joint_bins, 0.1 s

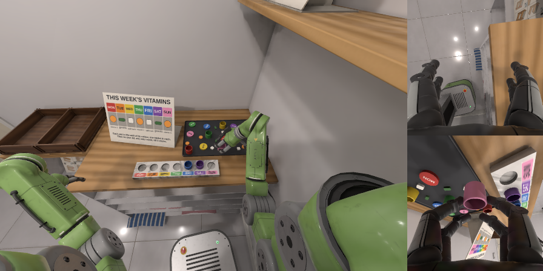R joints 14 -12 54 87 154 144 -17, 518 -181 118, 33 41 -85, -79 61 -1, 37, tips 18 -26 147, 18 27 147, -18 15 144, -18 -16 144. L joints 40 -24 82 65 117 139 -114, 383 503 113, 8 27 -96, 96 -29 0, 126, tips 18 74 147, 18 -74 147, -18 -74 147, -18 74 147. Torso joints 708. Base. Camera 109 -14 692, 64 -12 -76, -19 -98 0

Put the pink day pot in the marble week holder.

122 119 137 127 122 138 110 46 128 127 129 128 128 128 128 128 128 128 128 128 128 128 128 128 128 128 128 255 128 128 128 128 128 128 128 128 128 128 128 128 128 128 128 128
